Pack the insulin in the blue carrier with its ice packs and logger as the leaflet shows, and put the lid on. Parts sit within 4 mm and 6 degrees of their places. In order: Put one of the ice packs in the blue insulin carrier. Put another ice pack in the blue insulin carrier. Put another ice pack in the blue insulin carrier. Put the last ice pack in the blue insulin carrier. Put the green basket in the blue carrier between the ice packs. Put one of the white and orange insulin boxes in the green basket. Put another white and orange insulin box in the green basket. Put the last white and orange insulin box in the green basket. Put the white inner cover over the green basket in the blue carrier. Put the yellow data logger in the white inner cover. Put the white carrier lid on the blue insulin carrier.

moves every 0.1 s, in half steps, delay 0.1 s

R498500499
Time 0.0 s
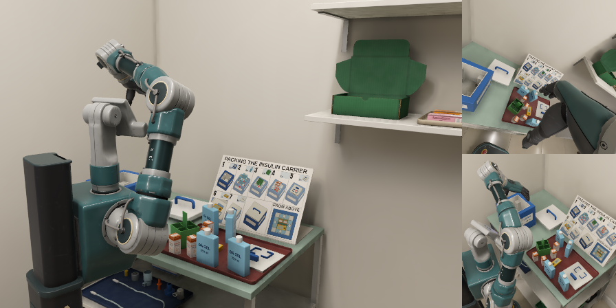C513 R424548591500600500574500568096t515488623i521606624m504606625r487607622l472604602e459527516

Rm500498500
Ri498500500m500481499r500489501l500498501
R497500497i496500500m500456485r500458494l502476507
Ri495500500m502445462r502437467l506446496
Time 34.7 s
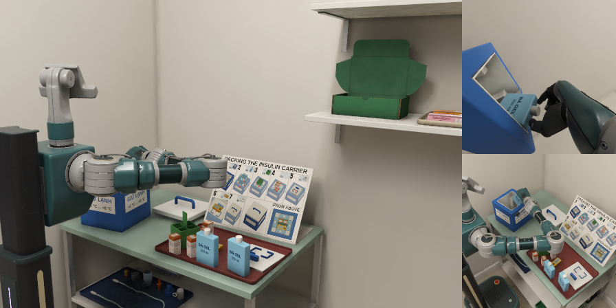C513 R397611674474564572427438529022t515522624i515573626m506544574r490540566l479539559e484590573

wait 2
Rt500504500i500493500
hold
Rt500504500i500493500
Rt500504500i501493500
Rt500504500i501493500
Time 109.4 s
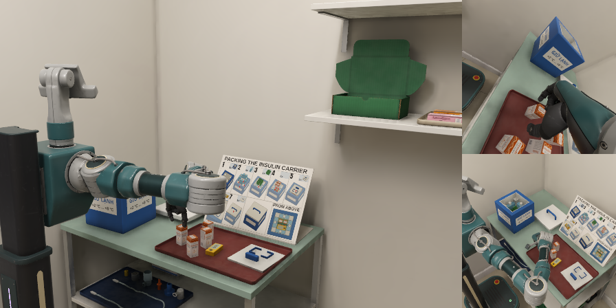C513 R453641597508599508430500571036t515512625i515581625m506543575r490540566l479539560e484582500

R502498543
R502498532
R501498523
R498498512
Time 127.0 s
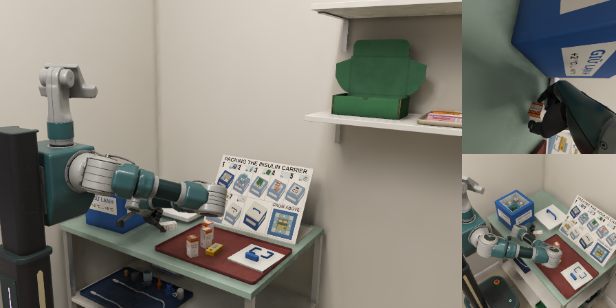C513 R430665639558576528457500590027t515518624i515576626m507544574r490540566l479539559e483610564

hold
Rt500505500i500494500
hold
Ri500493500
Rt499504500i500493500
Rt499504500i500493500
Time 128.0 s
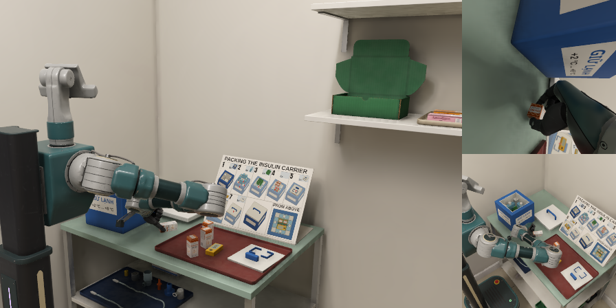C513 R430665639558577528457500590016t515524625i515566626m507544574r490540566l479539559e483610564

Rl501501497
R498494499496500505500t501512497i502489497m500500497r500500497
R500484500493500515500m500500497r500500497l501501498
R501474503491500520500m500500497l500500498
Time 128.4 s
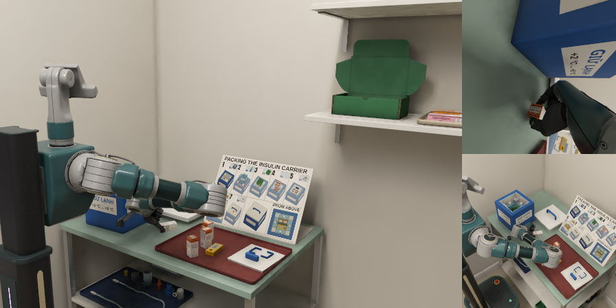C513 R430665639557578527457500590015t515524624i515564625m507544571r490540563l479540556e484610563

R504472501488500523500i501489497m500500497r500500497l500500498
R504474501487500527500
R503474503486500529500m500500497r500501497l500501498
R501476503486500529500
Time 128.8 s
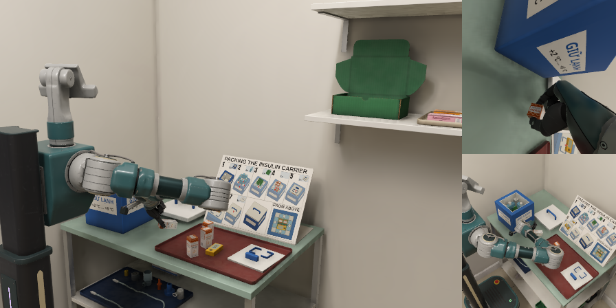C513 R431660639543588520457500590015t515525624i515565625m507544568r490540560l479540554e487604559

R503478503485500531500m500500497r500501497l500501498
R506480502485500533500
R504482501485500533500m500501498r500501498l500501499e509470480
R503484503485500533500
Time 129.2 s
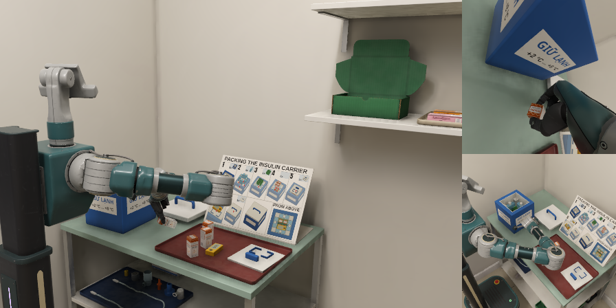C513 R431656639522597510457500590015t515525624i515565625m507544565r490541557l478541552e489598555

R503486503485500533500
R505488504484502535500
R506488502484502535500
R504490501482500534500
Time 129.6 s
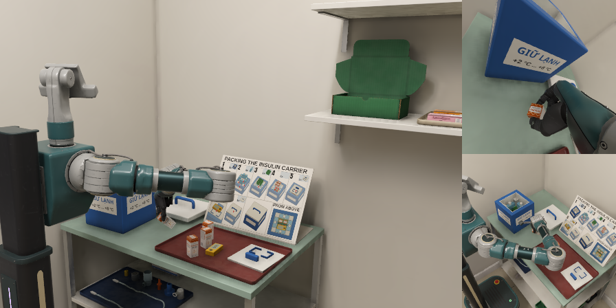C513 R431654640502600501457500590015t515525624i515565625m507545563r490542556l478542551e490594552

R504492501482500534500
R503494503484500535500
R503496503484500535500
R502496501485500533500
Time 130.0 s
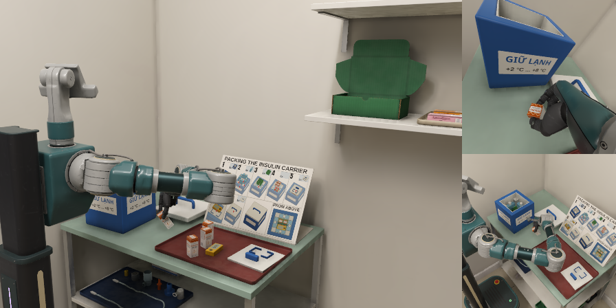C513 R432652640474596488457500590015t515525624i515565625m507545563r490542556l478542551e490596551

R502498501485500533500
R502500501485500531500
R501502503485500531500
R499502502486500529500
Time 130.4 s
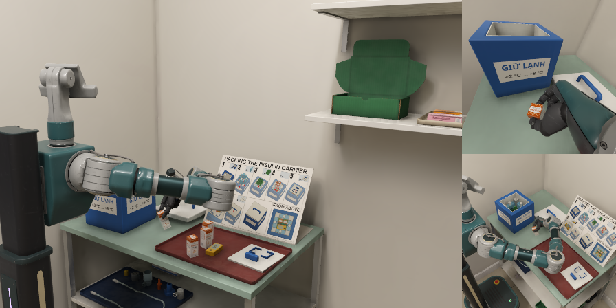C513 R432651640452585478457499590015t515525624i515565625m507545563r490542556l478542551e489601551

R500504500487500527500e492524512
R500506500487500525500
R502506501488500523500
R500504500492500518500
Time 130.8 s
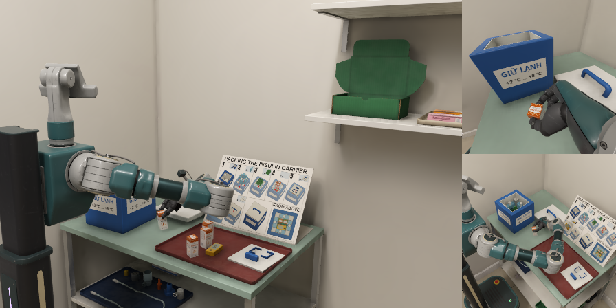C513 R432651640436571471457499591015t515525624i515565625m507545563r490542556l478542551e487606553

hold
hold
R498500499500500500500
hold
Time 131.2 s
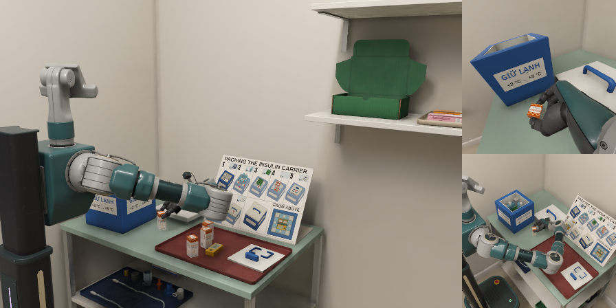C513 R432651640431565468457499591015t515525624i515565625m507545563r490542556l478542551e486609554

hold
hold
R498504499
R498508499
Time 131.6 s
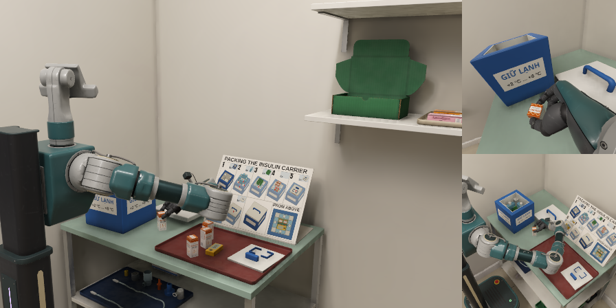C513 R432652640430564468458499591015t515525624i515565625m507545563r490542556l478542551e486609554

R496512499
R496510499
hold
hold
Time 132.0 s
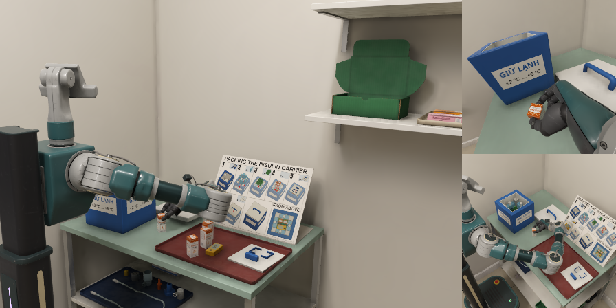C513 R432654640430564468458499591015t515525624i515565625m507545563r490542556l478542551e486610554

hold
Rt500506499i501494499
Rt500499500i500499500
Ri500501500
Rt500498500i500501500
Rt500498500i500502500
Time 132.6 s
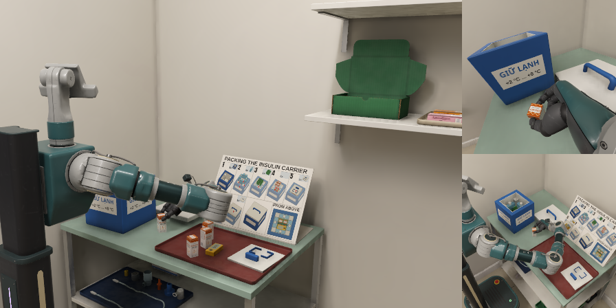C513 R432654640430564468458499591017t515523624i515566626m507545563r490542556l478542551e486610555

Rt500497500i500503500
Rt500494500i500509499m500499504r500499504l501498502
Rt500496500m500500506l501498503
Rt500498500i500505500m500500506r500499507l500498506
